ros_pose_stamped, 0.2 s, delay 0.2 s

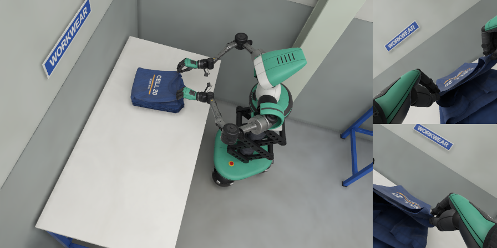R 641 -150 976, 64 13 -76, 76 4 65, 0, tips 15 40 125, 22 52 126, 2 49 126, -13 47 122, -28 49 109. L 616 51 977, 62 -15 -77, -78 4 -63, 0, tips 14 -41 125, 21 -52 126, 6 -48 126, -13 -47 122, -27 -49 109. Base. Camera 617 1297 2623, -4 -53 -85, -99 -12 12
right_pose: {position: {x: 0.6407, y: -0.1503, z: 0.9757}, orientation: {x: 0.631, y: 0.693, z: 0.282, w: 0.205}}
right_gripper: {position: 0.0000}
right_thumb: {thumb_x: 0.0151, thumb_y: 0.0404, thumb_z: 0.1251}
right_index: {index_x: 0.0216, index_y: 0.0524, index_z: 0.1262}
right_middle: {middle_x: 0.0019, middle_y: 0.0494, middle_z: 0.1259}
right_ring: {ring_x: -0.0129, ring_y: 0.0474, ring_z: 0.1218}
right_little: {little_x: -0.0276, little_y: 0.0487, little_z: 0.1088}
left_pose: {position: {x: 0.6156, y: 0.0512, z: 0.9770}, orientation: {x: -0.634, y: 0.695, z: -0.279, w: 0.191}}
left_gripper: {position: 0.0000}
left_thumb: {thumb_x: 0.0139, thumb_y: -0.0414, thumb_z: 0.1248}
left_index: {index_x: 0.0206, index_y: -0.0518, index_z: 0.1257}
left_middle: {middle_x: 0.0064, middle_y: -0.0484, middle_z: 0.1260}
left_ring: {ring_x: -0.0126, ring_y: -0.0473, ring_z: 0.1218}
left_little: {little_x: -0.0272, little_y: -0.0493, little_z: 0.1093}
base: {forward: 0.0000, left: 0.0000, turn_left: 0.000}

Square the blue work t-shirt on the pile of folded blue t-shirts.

right_pose: {position: {x: 0.6306, y: -0.1531, z: 0.9656}, orientation: {x: 0.633, y: 0.689, z: 0.284, w: 0.210}}
right_thumb: {thumb_x: 0.0194, thumb_y: 0.0744, thumb_z: 0.1078}
right_index: {index_x: 0.0194, index_y: 0.0329, index_z: 0.1171}
right_middle: {middle_x: 0.0045, middle_y: 0.0399, middle_z: 0.1207}
right_little: {little_x: -0.0275, little_y: 0.0487, little_z: 0.1088}
left_pose: {position: {x: 0.6029, y: 0.0505, z: 0.9671}, orientation: {x: -0.632, y: 0.693, z: -0.285, w: 0.198}}
left_thumb: {thumb_x: 0.0186, thumb_y: -0.0747, thumb_z: 0.1080}
left_index: {index_x: 0.0195, index_y: -0.0334, index_z: 0.1170}
left_middle: {middle_x: 0.0049, middle_y: -0.0382, middle_z: 0.1199}
left_little: {little_x: -0.0271, little_y: -0.0493, little_z: 0.1093}
